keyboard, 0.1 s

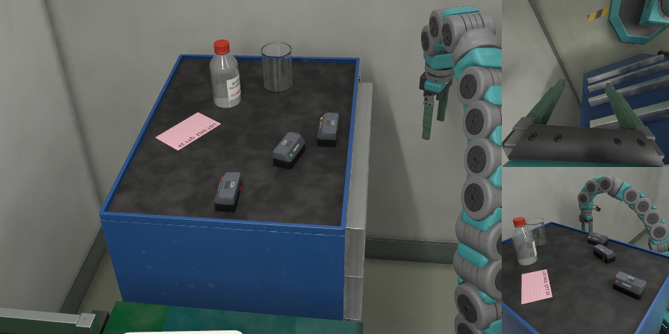R 380 960 1369, 0 100 0, -57 0 -83, 80. Camera 1686, -4 61 79, 100 7 0

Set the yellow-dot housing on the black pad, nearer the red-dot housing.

> r12
